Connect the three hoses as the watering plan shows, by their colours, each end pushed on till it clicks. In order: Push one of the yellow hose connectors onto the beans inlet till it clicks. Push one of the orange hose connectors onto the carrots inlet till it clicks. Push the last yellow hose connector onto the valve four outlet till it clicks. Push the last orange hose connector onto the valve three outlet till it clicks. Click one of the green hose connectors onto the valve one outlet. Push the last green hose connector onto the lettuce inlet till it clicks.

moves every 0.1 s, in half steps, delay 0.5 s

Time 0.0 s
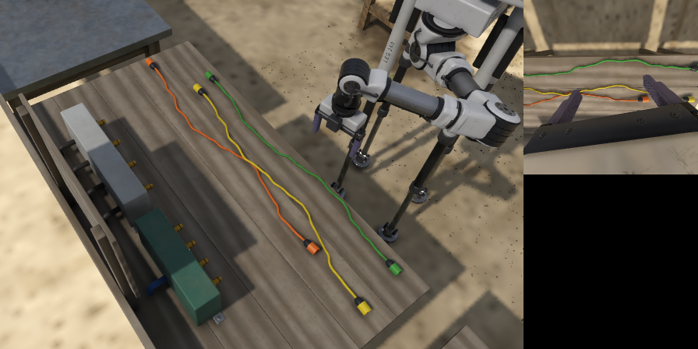C555 R564732441500600500576500435110e652693429

hold
B503498498
B511494494
B522487488
B533481483
B542475478
B549471474
B554468471
B556467470
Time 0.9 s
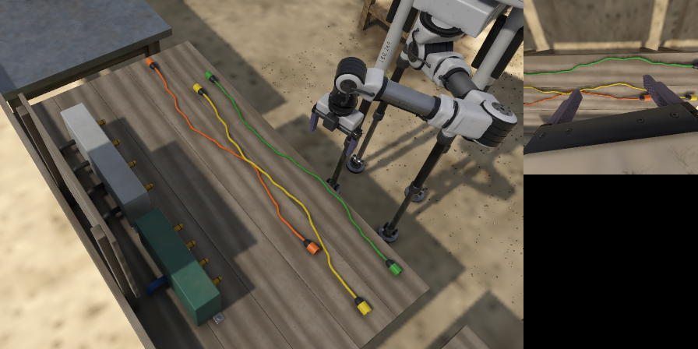C555 R560732441500600500575500434110e649693428

B555467470
B553468471
B548471474
B541476478
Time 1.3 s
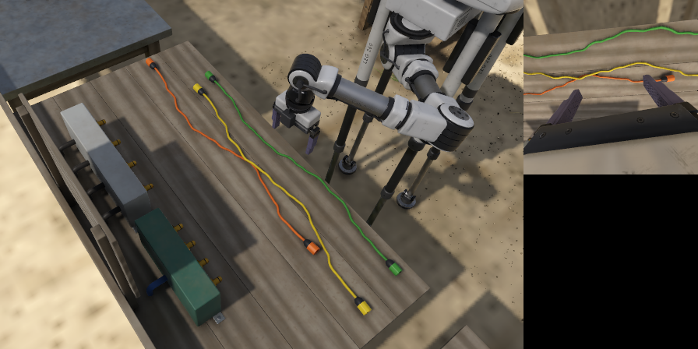C555 R531732443500600500571500429110e622693424

B533481482
B523487487
B512493493
hold
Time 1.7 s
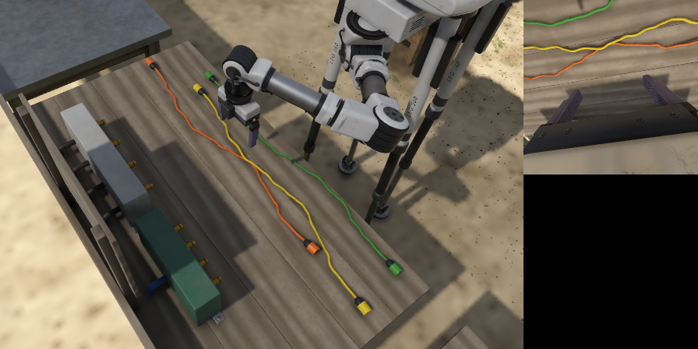C555 R495732448500600500564500423110e584693422

hold
hold
hold
hold
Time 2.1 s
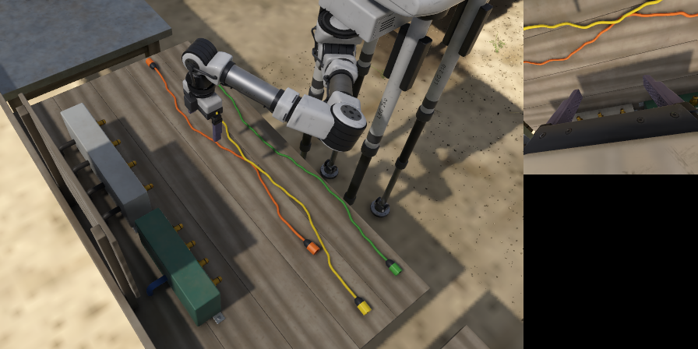C555 R476733452501600500560499420110e560693422

hold
R500500503500498500460
R498502518501488499460e497476506
R498504535503478497460e494456511
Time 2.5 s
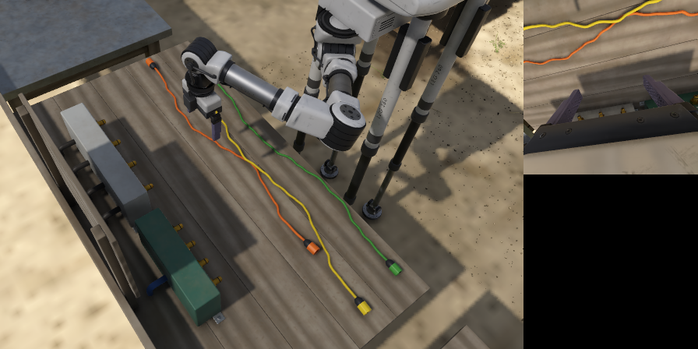C555 R476732453500600500560500420110e559693422

R497506554504470496460e484460513
R495510564504464496460e474474511
R494514568504462496466e469488508
R495516569506460497500e465506504
R496518568507460496500e466512502
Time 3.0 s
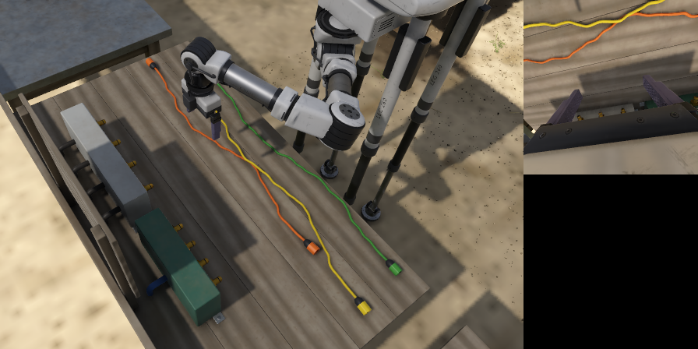C555 R476733454501600500563500422103e559691422

R496520568507462496500
R495522566506462497500
R494522568507460499500
R494524568507460499500
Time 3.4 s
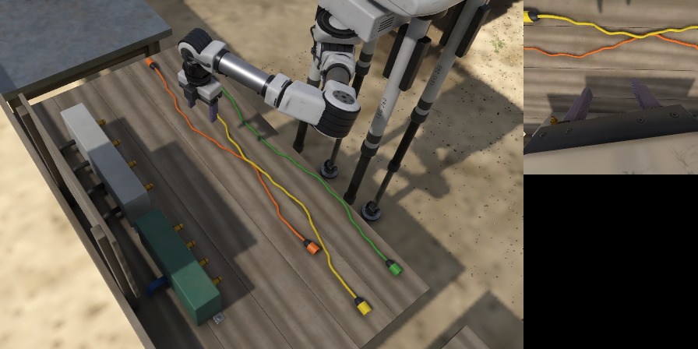C555 R474735467503600503580500440070e554685425

R494526565507462499500
R492528564506462500500
R492528564506462500500
R495528564506460500500
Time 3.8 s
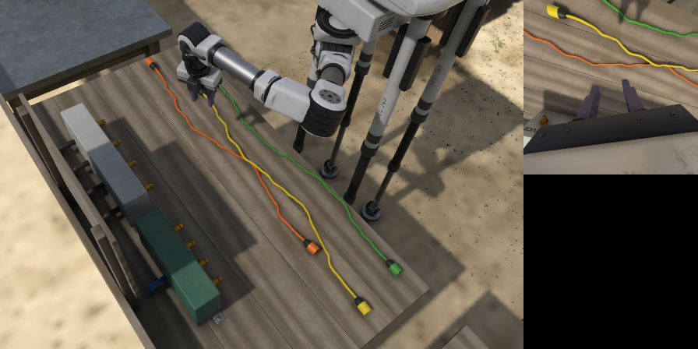C555 R473739481504600508594499465040e547686426

R494530562507460501500
R492532561507462501500
R492532561507462501500
R492534561507460501500
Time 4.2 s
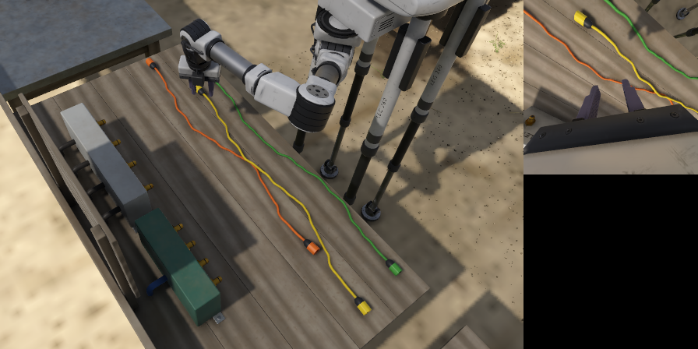C555 R472744495501599514600500493040e540684428

R491536559507460501500
R491540556506462503500
R491542551506462503500e457516519
R491540539506466503500e463526514
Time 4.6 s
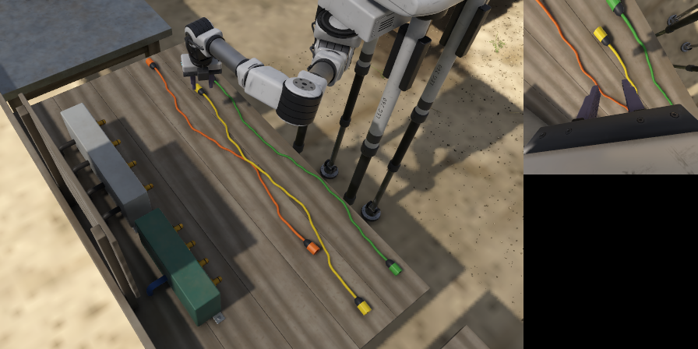C555 R470751509496598517598500522040e533683431

R491536528504472504500e472518511
R493528515503484503500
R496518507501494501500
R497510503
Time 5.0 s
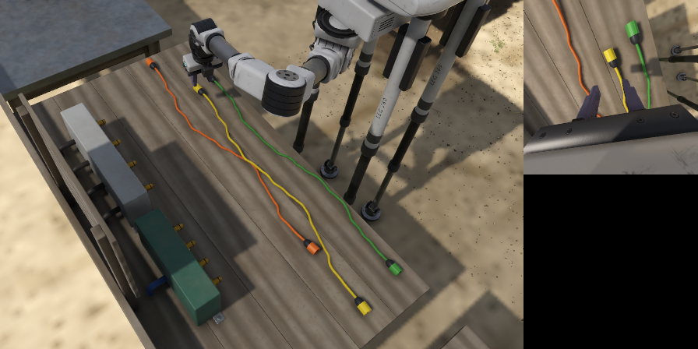C555 R468759522489597520587500549040e524682436

R499506501
hold
hold
hold
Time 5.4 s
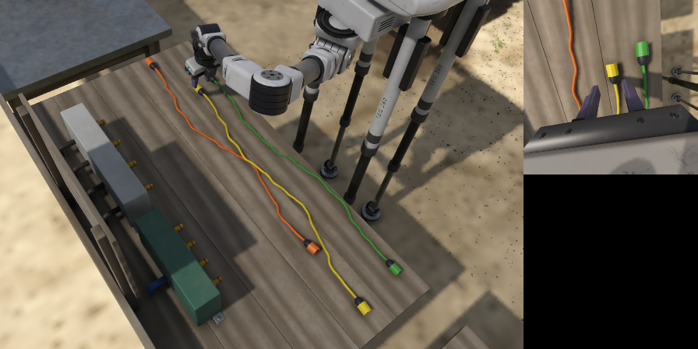C555 R466766528483597520576500565040e517686439

R500514511500502500500
R497530523500504500500
R494544523500504500500
R490550515
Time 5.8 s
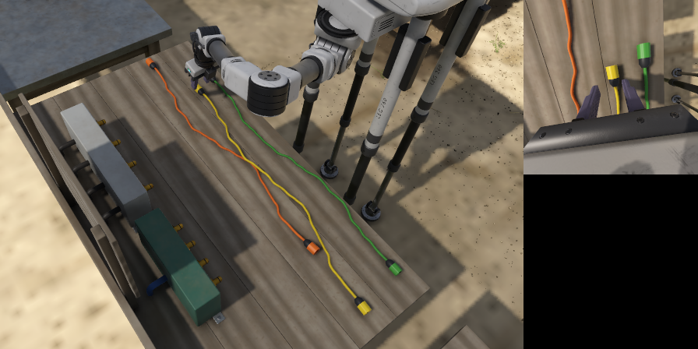C555 R466768529483597520576500565040e516686439

R493540510
R497526506
R499512501
hold
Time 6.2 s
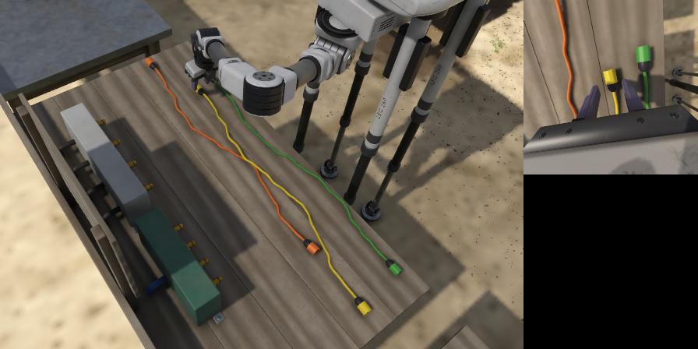C555 R466772532483597520577500564040e514688441

hold
R500500500500500500460
hold
hold
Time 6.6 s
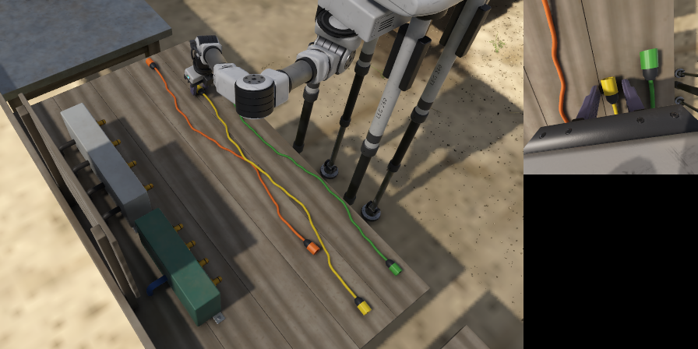C555 R465780533483597520577500563040e509693443

hold
hold
hold
hold
hold
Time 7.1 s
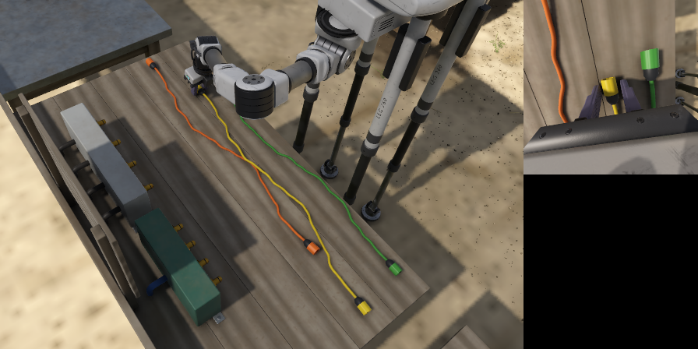C555 R464780533483597520577500563027e509693443

R496482496500490500500
R490466487500480500500
R479458470499470499500
R471460456499464499500
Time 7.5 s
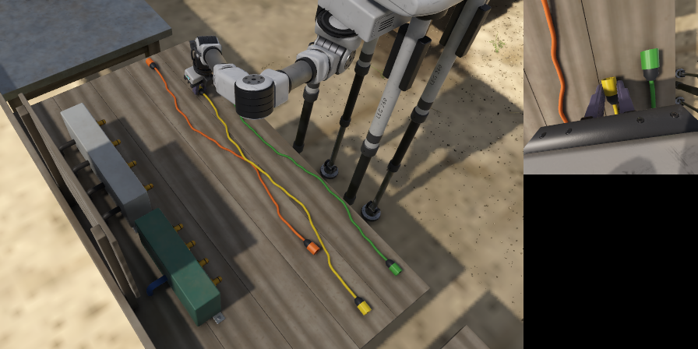C555 R464780533483597520577500563022e509693443

R464466446500462500500
R461474440500462500500
R458482437500460500500
R458486437500460500500
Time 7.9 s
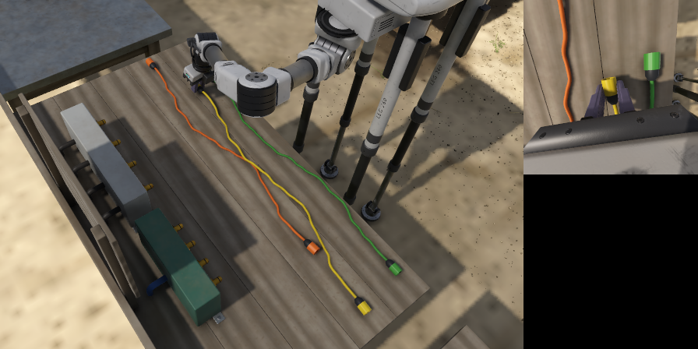C555 R463776531482597518571500571022e510691443

R460488436499462499500
R461490437499462499500
R461492437500462500500
R461494435500462500500
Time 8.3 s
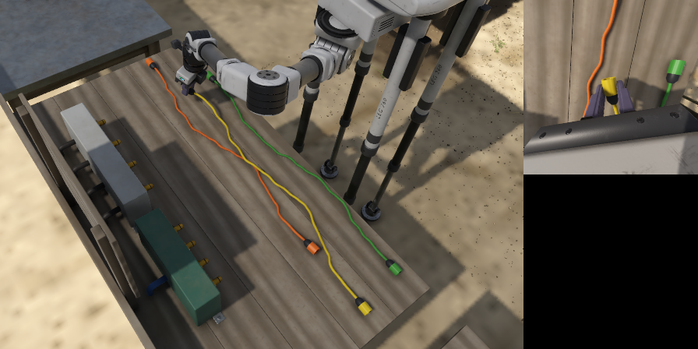C555 R455769519478597513548500588022e516686440

R461496435500460500500
R461496435497460500500
R460498436497462500500
R460498436500462500500
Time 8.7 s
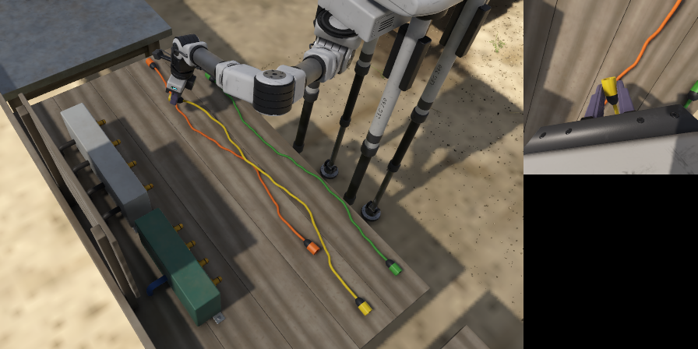C555 R447766506476597506521500598022e520684438

R460500436500460500500
R458502437500460500500
R455502440500462500500
R455502443500462500500
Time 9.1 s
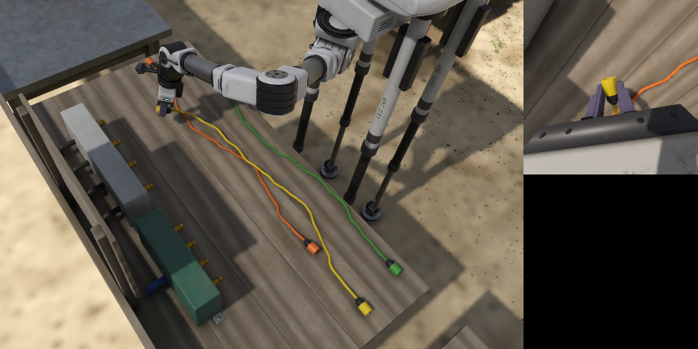C555 R439765492475597498492500600022e521683437

R458502451500462500500
R462504464500464500500
R472502474500476500500
R480500483
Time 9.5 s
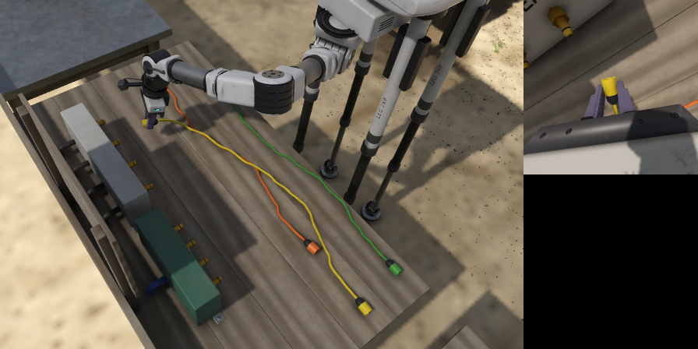C555 R430766478477597491464500593022e519684438

R489500491
R494500497
hold
hold
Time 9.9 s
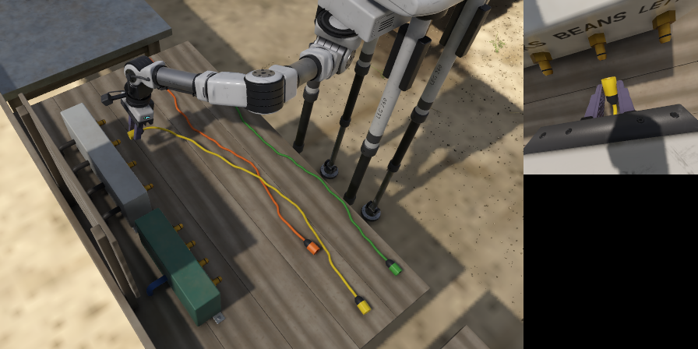C555 R422767469481597486441500580022e514686441

hold
hold
hold
R497500500
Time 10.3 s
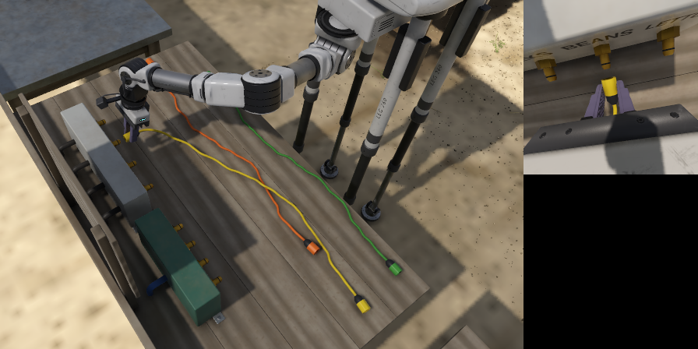C555 R420767467481597486439500580022e513687442

R493500496
R492500494500502500500
R490502493
R489502494
R489500494
R490500493499500501500
R492500494
R492500494
